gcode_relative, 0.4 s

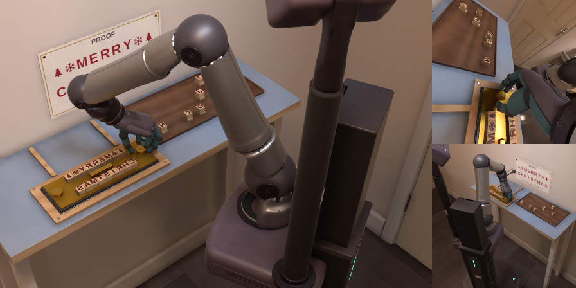R 420 -38 35, 0 0 -100, -74 -67 0, 28, tips 15 24 124, 24 67 125, 6 67 125, -10 43 56, -22 42 51. Base. Camera -205 874 1013, 31 -68 -66, -90 -43 2

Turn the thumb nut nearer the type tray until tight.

G91 G1 X-0.4 Y-0.8 Z4.7 A0.1 B0.1 C38.5 S27.7
M100 (thumb) -0.1 1.3 -0.1
M100 (index) 0.1 1.2 0.0
M100 (ring) 0.2 -1.8 6.6
M100 (little) 0.2 -2.7 5.6
